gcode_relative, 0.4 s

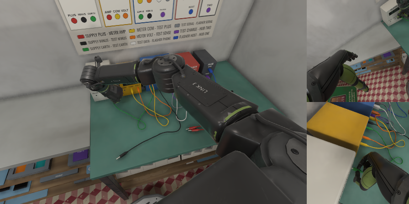R 624 -92 36, 43 23 -87, -27 -89 -37, 0, tips 18 36 105, 19 56 108, 6 45 62, -10 43 55, -22 42 51. L 332 328 258, 0 0 -100, -100 0 0, 96, tips 15 12 123, 21 -106 124, 4 -106 125, -13 -107 122, -28 -104 102. Base. Head -29 49. Camera 88 -35 576, 57 -32 -76, -49 -87 0

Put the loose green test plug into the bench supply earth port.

T1 G91 G1 X5.7 Y-1.9 Z0.8 A0.2 B-0.5 C0.1 S0.1
T1 M100 (thumb) 0.2 1.6 -1.1
T1 M100 (index) 0.2 -1.2 -0.5
T2 G91 G1 X-1.3 Y0.2 Z0.3
